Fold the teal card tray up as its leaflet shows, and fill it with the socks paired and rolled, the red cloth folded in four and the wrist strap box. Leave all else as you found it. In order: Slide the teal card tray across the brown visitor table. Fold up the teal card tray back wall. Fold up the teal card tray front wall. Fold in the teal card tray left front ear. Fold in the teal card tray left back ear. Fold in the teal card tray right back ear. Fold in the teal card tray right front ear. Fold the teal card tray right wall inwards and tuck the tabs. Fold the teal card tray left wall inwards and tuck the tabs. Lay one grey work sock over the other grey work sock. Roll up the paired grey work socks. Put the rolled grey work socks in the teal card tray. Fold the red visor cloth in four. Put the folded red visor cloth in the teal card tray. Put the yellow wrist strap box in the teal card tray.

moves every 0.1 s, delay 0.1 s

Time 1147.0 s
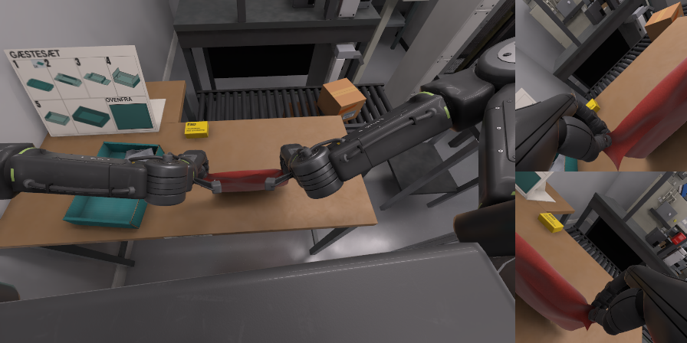C561 R518619322499600506487494599000t515535603i518546605m507545605r489539603l477541592e589545313 L465621320500600506500506400000t514461602i518453605m507457604r490460602l477458592e391559284 E493560

R500476500e499475498 L501473500e502467507
R500478500e498473498 L500476499e502469504
R499482500e497477498 L500480499e501473503
R499487500 L500484499e501477502
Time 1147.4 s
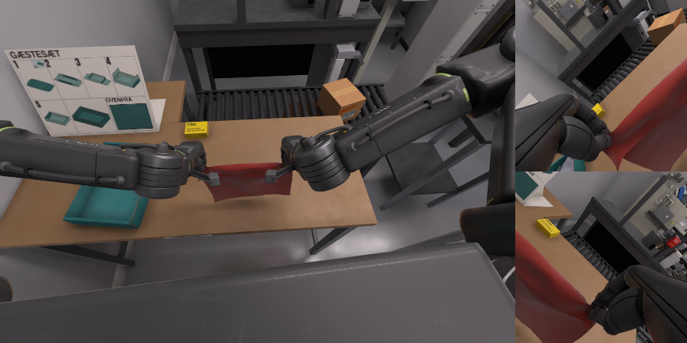C561 R518611323499600507487493599000t515535603i518546605m507545605r489539603l477541592e589538312 L465612320500600507500507400000t514461602i518453605m507457604r490460602l477458592e392549286 E493560

L500488499e501484501
R500497499 Le501488501
hold
hold
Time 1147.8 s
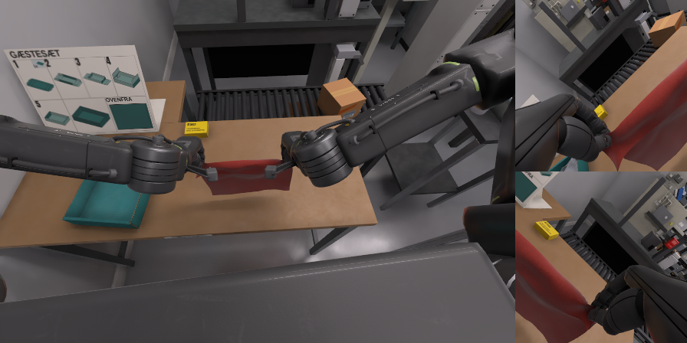C560 R518608323499600507487493599000t515535603i518546605m507545605r489539603l477541592e588533312 L464609320500600507500507400000t514461602i518453605m507457604r490460602l477458592e392543287 E493560

hold
hold
hold
hold
